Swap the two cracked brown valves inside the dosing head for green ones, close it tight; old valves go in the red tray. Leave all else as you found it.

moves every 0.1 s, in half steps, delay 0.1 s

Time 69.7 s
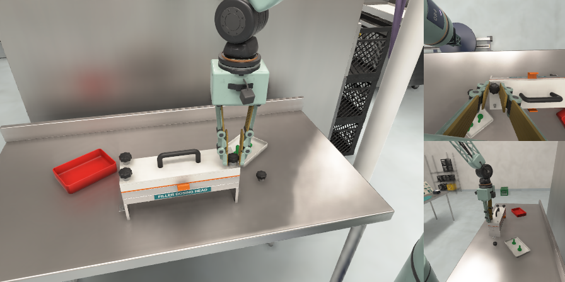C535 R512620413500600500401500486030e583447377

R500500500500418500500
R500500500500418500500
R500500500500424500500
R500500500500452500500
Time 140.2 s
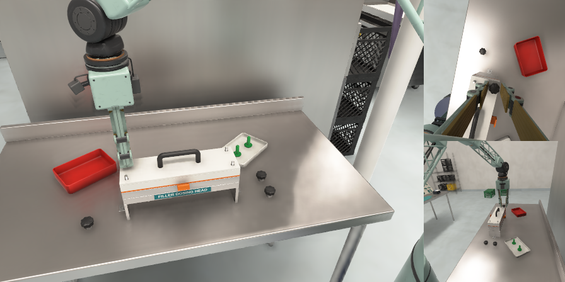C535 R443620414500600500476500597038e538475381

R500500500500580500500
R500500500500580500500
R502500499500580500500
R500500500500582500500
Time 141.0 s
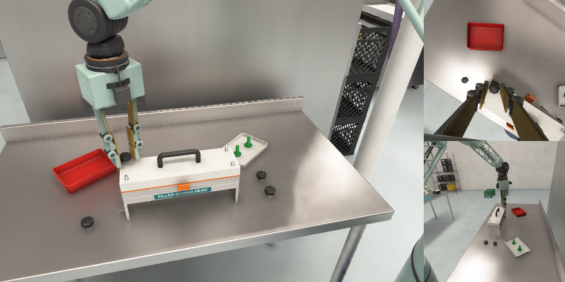C535 R443620413500600500582500557038e539475381

R500500500500580500500
R500500500500582500500
R500500500500582500500
R500500500500580500500
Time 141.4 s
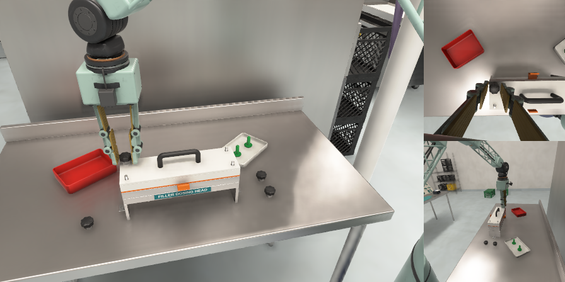C535 R443620414500600500600500500038e539475381

R500500500500580500500
R500500500500582500500
R500500500500580500500
R500500500500580500500
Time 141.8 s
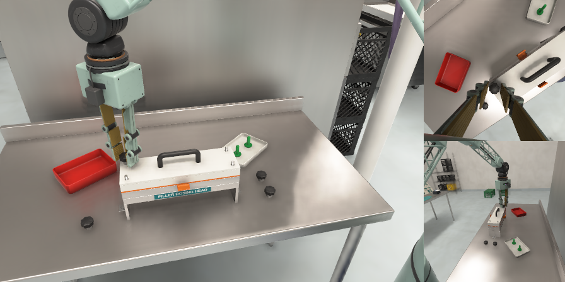C535 R443620414500600500582500443038e539475381

R500500500500582500500
R500500500500582500500
R500500500500580500500
R500500500500568500462
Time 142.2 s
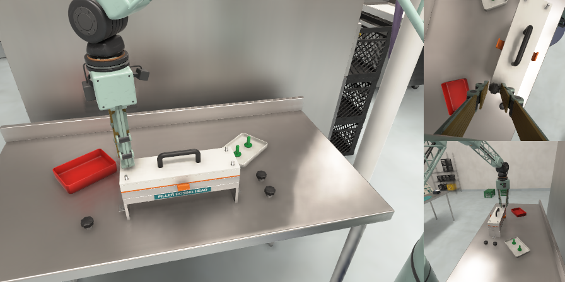C535 R443620414500600500535500406038e539475381

R500500500500514500500
R500500500500454500500
R500500500500422500500
R500500500500416500500
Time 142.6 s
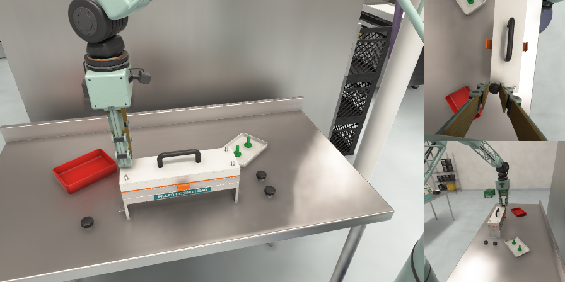C535 R443620414500600500523500403030e539475381

R500500500500418500500
R500500500500420500500
R500500500500418500500
R500500500500418500500
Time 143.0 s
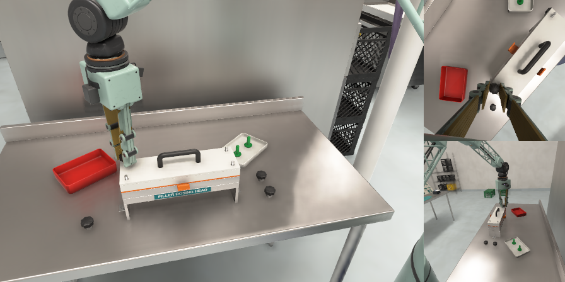C535 R443620414500600500575500433030e539475381

R500500500500420500500
R500500500500420500500
R500500500500420500500
R500500500500418500500
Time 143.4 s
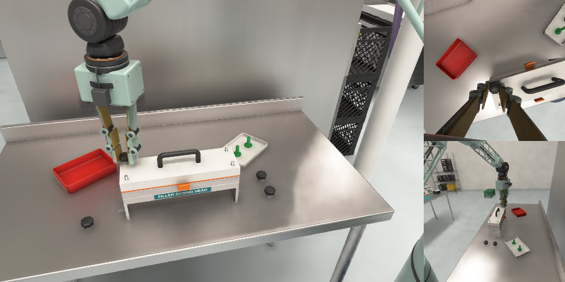C535 R443620414500600500599500488030e538475381

R500500500500418500500
R500500500500418500500
R500500500500420500500
R500500500500420500500
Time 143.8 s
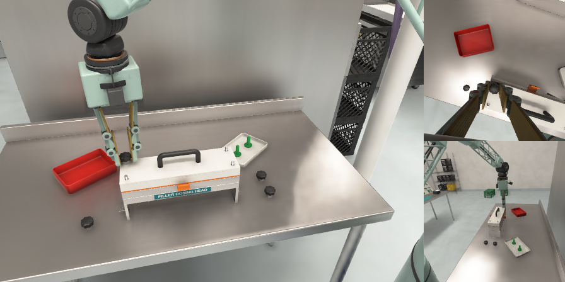C535 R443620414500600500588500547030e538475381

R500500500500420500500
R500500500500418500500
R500500500500418500500
R500500500500418500500
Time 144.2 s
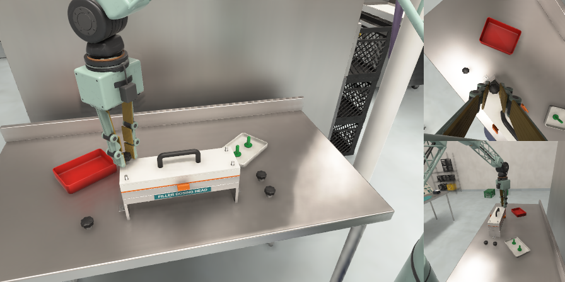C535 R443620414500600500546500589030e539475381

R500500500500420500500
R500500500500420500500
R500500500500420500500
R500500500500418500500
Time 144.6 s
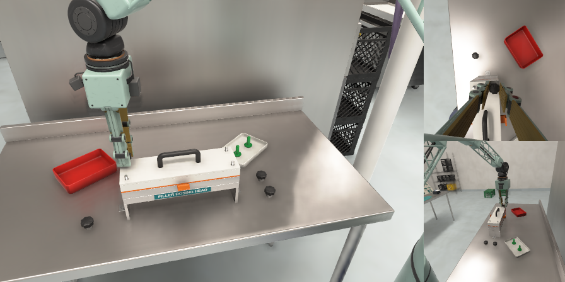C535 R443620414500600500488500599030e539475381

R500500500500418500500
R500500500500418500500
R500500500500420500500
R500500500500420500500
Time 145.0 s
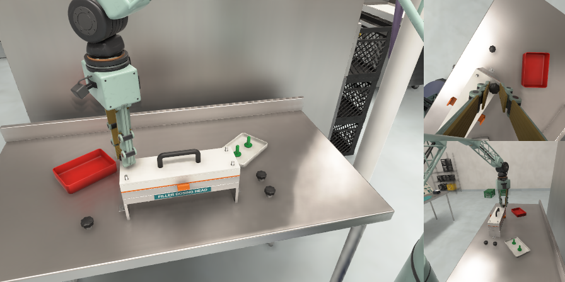C535 R443620414500600500433500574030e539475381

R500500500500418500500
R500500500500418500500
R500500500500420500500
R500500500500420500500
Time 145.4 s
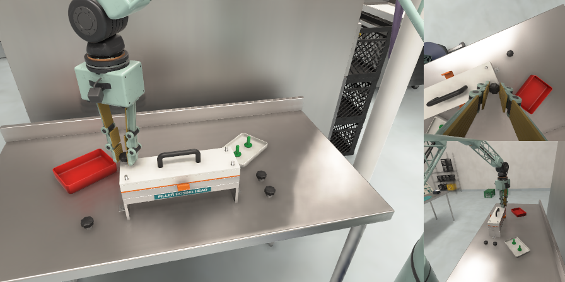C535 R443620414500600500403500523030e539475381

R500500500500418500500
R500500500500418500500
R500500500500418500500
R500500500500418500500
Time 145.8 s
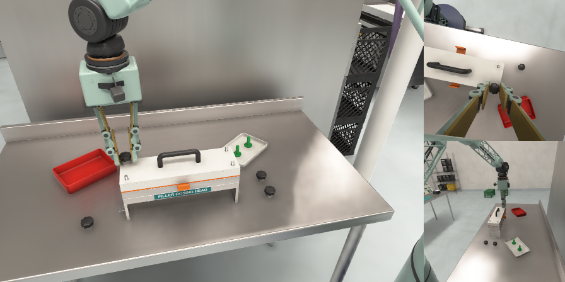C535 R443620414500600500407500464030e539475381

R500500500500420500500
R500500500500426500500
R500500500500452500500
hold
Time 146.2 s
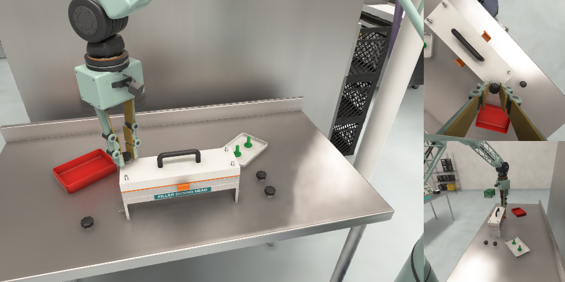C535 R443620414500600500443500418030e539475381

hold
hold
R500500500500534500510
R500500500500568500508
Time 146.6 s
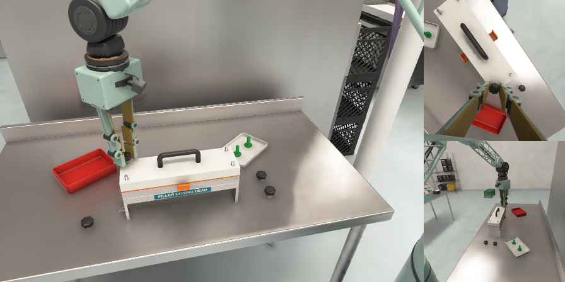C535 R443620414500600500449500414030e539475381

R500500500500580500500
R500500500500582500500
R500500500500582500500
R500500500500580500500
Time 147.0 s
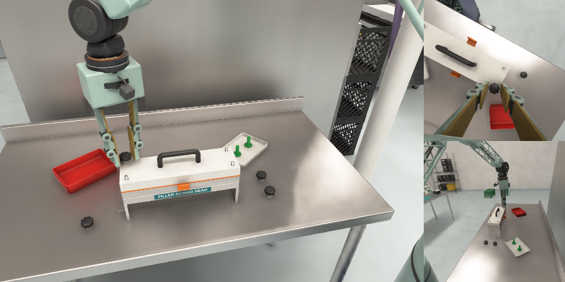C535 R443620414500600500412500452038e539475381

R500500500500580500500
R500500500500580500500
R500500500500580500500
R500500500500580500500
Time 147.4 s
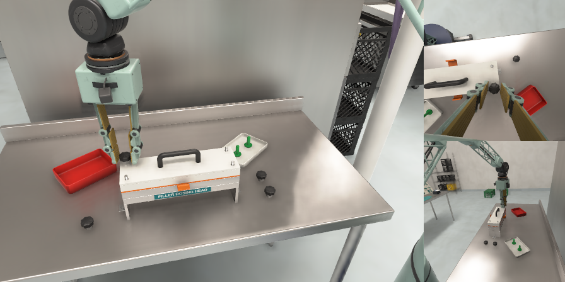C535 R443620414500600500401500511038e539475381

R500500500500580500500
R500500500499580498500
R500500500499580498500
R500500500500580500500
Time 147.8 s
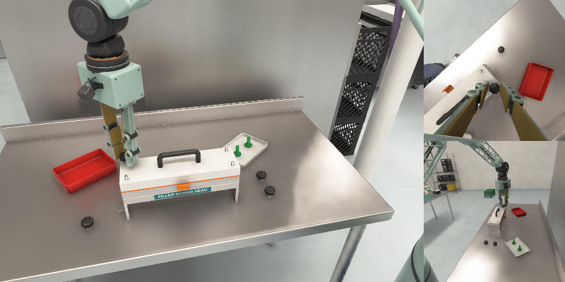C535 R443620414500600500424500565038e539475381

R499500498500580500500
R500500500500580500500
R500502500500580500500
R500500500500580500500
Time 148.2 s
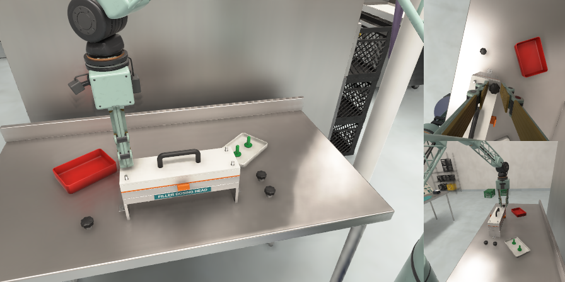C535 R442620413500600500474500597038e538475381

R500500500500582500500
R500500500500580500500
R500498500500580500500
R500500500500580500500
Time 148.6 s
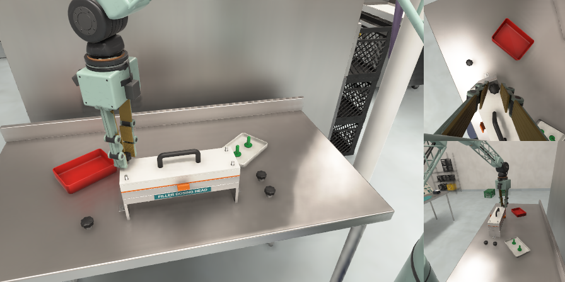C535 R443620414500600500533500594038e539475381

R500500500500580500500
R500500500500580500500
R500500500500582500500
R500500500500580500500
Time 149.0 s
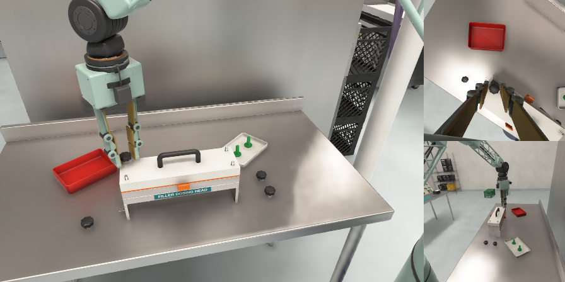C535 R443620414500600500581500559038e539475381

R500500500500580500500
R500500500500580500500
R500500500500580500500
R500500500500580500500
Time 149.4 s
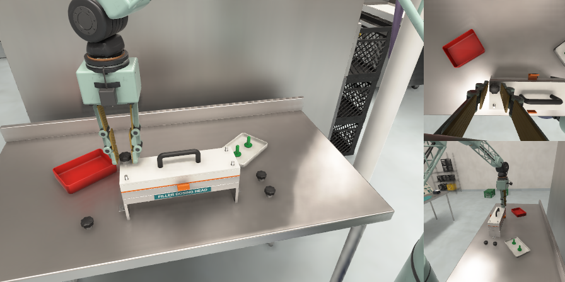C535 R443620414500600500600500503038e539475381

R500500500500580500500
R500500500500580500500
R500500500500580500500
R500500500500580500500
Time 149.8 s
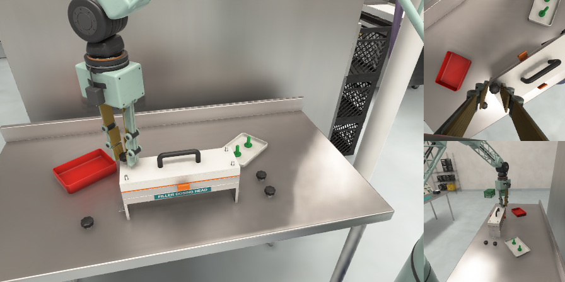C535 R443620414500600500584500446038e539475381

R500500500500580500500
R500500500500582500500
R500500500500582500500
R500500500500570500462
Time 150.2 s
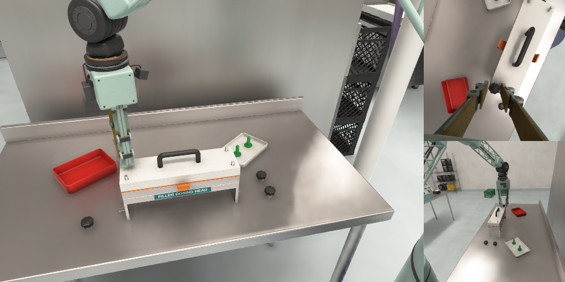C535 R443620414500600500538500408038e539475381

R500500500500514500500
R500500500500452500500
R500500500500422500500
R500500500500418500500
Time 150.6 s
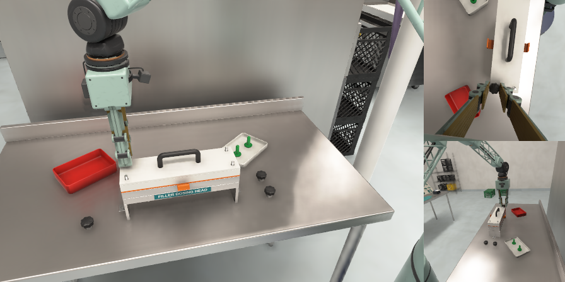C535 R443620414500600500526500403030e539475381

R500500500500418500500
R500500500500418500500
R500500500500420500500
R500500500500420500500
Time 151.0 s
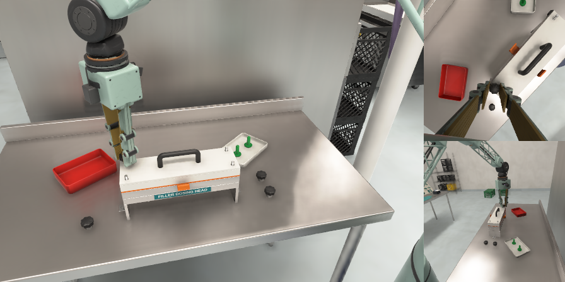C535 R443620414500600500577500436030e539475381

R500500500500420500500
R500500500500420500500
R500500500500420500500
R500500500500420500500
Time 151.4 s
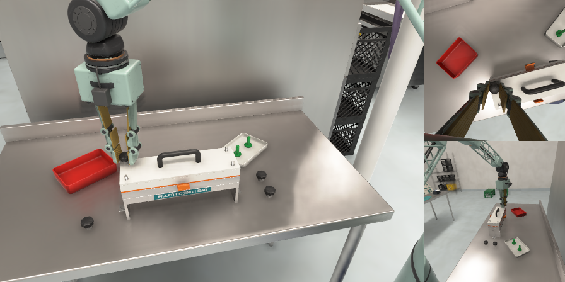C535 R443620414500600500600500490030e539475381

R500500500500420500500
R500500500500420500500
R500500500500418500500
R500500500500418500500
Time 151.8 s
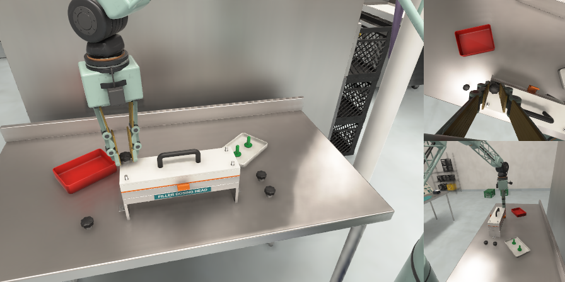C535 R443620414500600500588500548030e539475381

R500500500500420500500
R500500500500420500500
R500500500500420500500
R500500500500420500500
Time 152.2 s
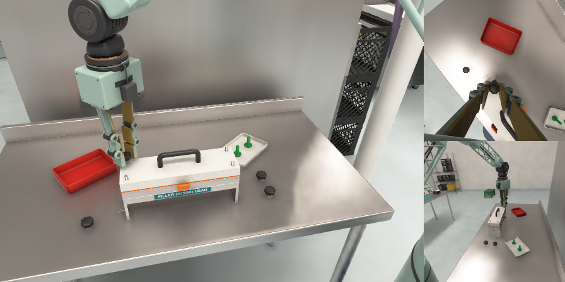C535 R443620414500600500545500590030e539475381

R500500500500418500500
R500500500500418500500
R500500500500418500500
R500500500500420500500
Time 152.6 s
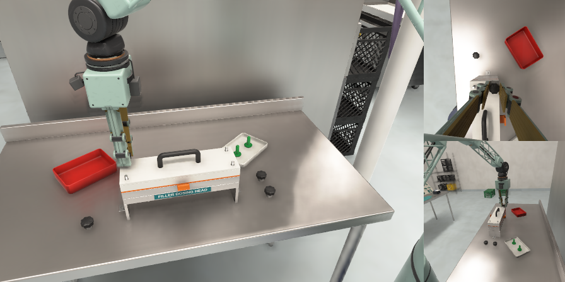C535 R443620414500600500486500599030e539475381

R500500500500420500500
R500500500500420500500
R500500500500420500500
R500500500500420500500
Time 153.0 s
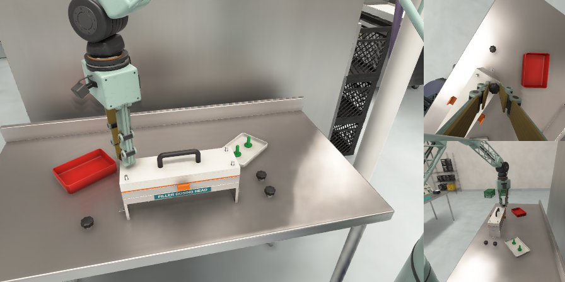C535 R443620414500600500432500574030e539475381

R500500500500418500500
R500500500500418500500
R500500500500420500500
R500500500500420500500
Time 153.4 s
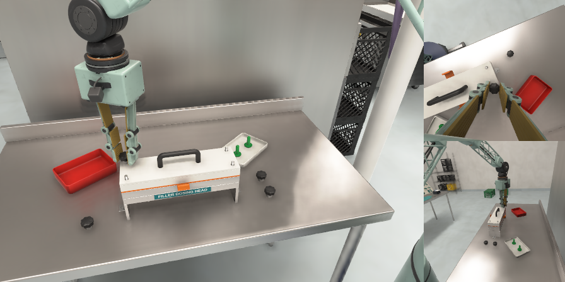C535 R443620414500600500403500522030e539475381

R500500500500420500500
R500500500500418500500
R500500500500418500500
R500500500500420500500
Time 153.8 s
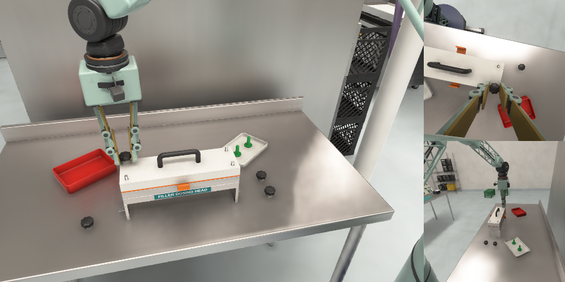C535 R443620414500600500407500463030e539475381

R500500500500420500500
R500500500500424500500
R500500500500452500500
hold
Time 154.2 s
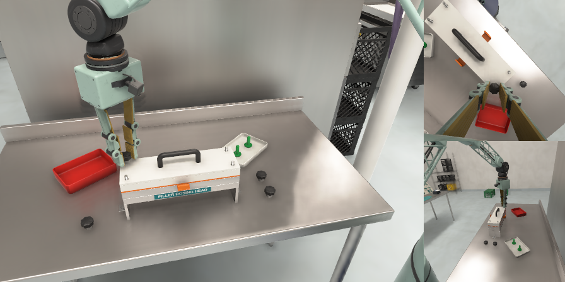C535 R443620414500600500443500418030e539475381

R500500500500498500500
hold
R500500500500506500510
R500500500500534500508
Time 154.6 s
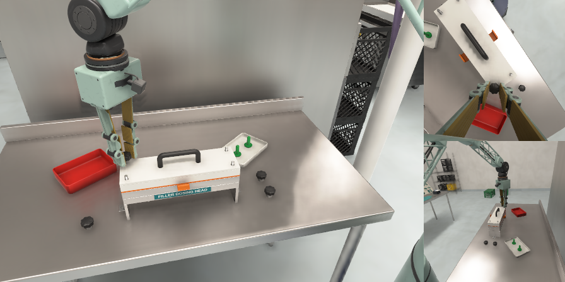C535 R443620414500600500449500414030e539475381

R500500500500564500500
R500500500500578500500
R500500500500580500500
R500500500500582500500
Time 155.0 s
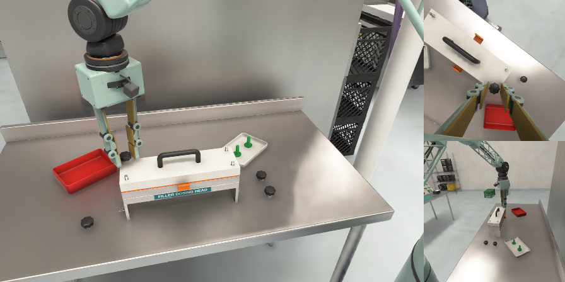C535 R443620414500600500420500439038e539475381

R500500500500582500500
R500500500500580500500
R500500500500580500500
R500500500500580500500
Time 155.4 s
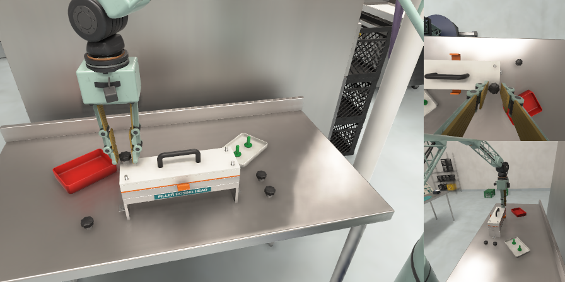C535 R443620414500600500400500496038e539475381

R500500500500580500500
R500500500500580500500
R500500500500580500500
R500500500500580500500
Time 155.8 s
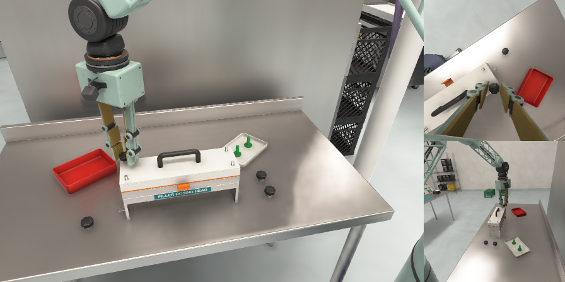C535 R443620414500600500415500553038e539475381

R499500498500580500500
R499500498499582498500
R500500500499582498500
R501500502500580500500
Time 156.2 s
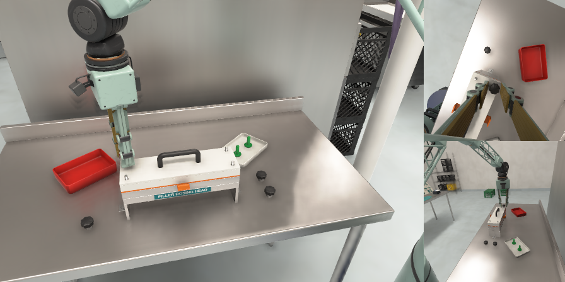C535 R442620413500600500460500592038e539475381

R500500500500580500500
R500500500500580500500
R500502500500580500500
R502500499500580500500
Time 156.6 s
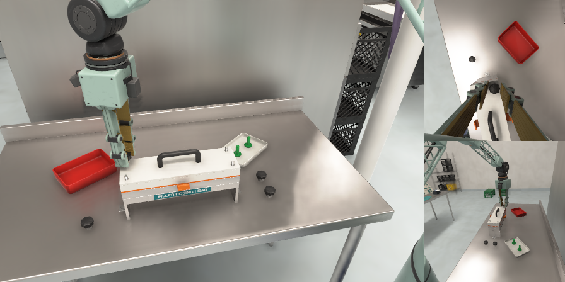C535 R442620414500600500519500598038e539475381

R500498500500580500500
R500500500500582500500
R500500500500580500500
R500500500500580500500
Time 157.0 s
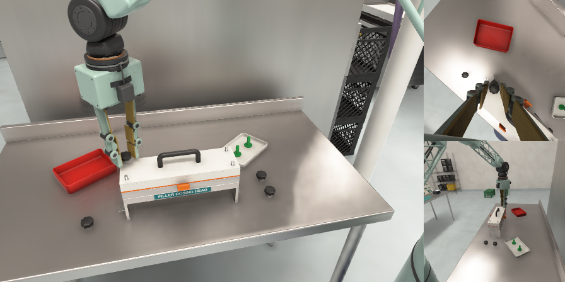C535 R443620414500600500571500570038e539475381

R500500500500580500500
R500500500500580500500
R500500500500580500500
R500500500500582500500
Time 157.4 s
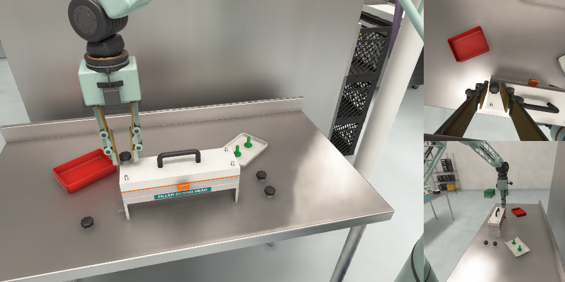C535 R443620414500600500598500518038e539475381

R500500500500580500500
R500500500500580500500
R500500500500580500500
R500500500500580500500
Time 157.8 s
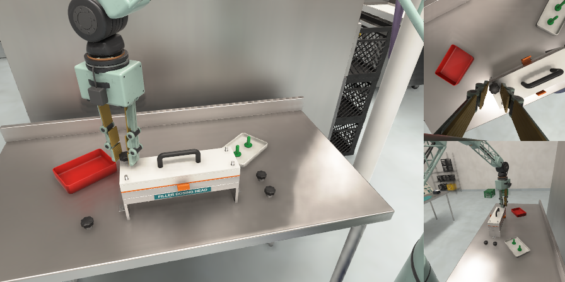C535 R443620414500600500591500459038e539475381

R500500500500580500500
R500500500500582500500
R500500500500582500500
R500500500500580500500
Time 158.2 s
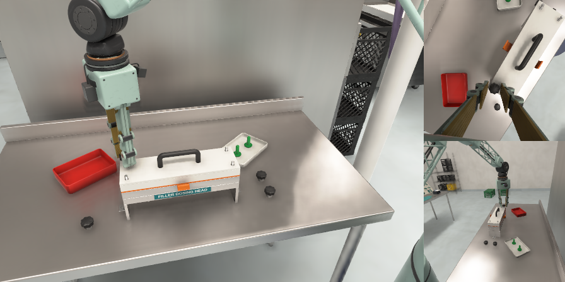C535 R443620414500600500551500414038e539475381

R500500500500568500462
R500500500500514500500
R500500500500454500500
R500500500500422500500
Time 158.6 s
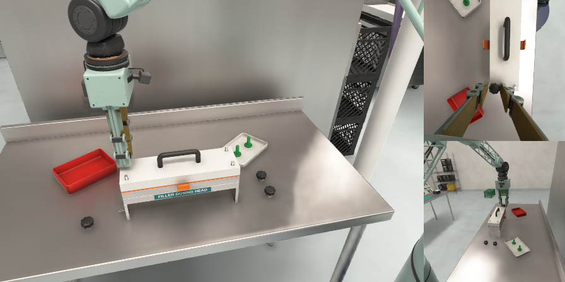C535 R443620414500600500513500401037e539475381

R500500500500416500500
R500500500500418500500
R500500500500420500500
R500500500500420500500
